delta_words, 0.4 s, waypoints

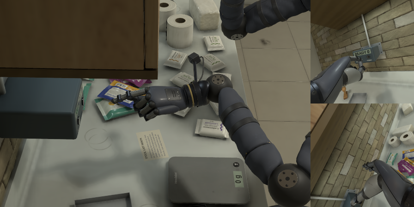R 7 560 1228, -81 1 -58, -55 30 78, 96, tips 15 -12 123, 21 106 124, 4 106 125, -13 107 122, -28 104 102. L -51 792 943, -74 67 9, 62 63 46, 0, tips 33 -78 95, 29 -110 121, 5 -41 64, -10 -37 59, -22 -38 55. Camera 1917, 0 63 77, 100 -1 0

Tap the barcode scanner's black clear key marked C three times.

R up 1 tipaway 0 L right 76 up 6 near 4 tipaway 0t500499500i500500500m500500500r500500500l501500500
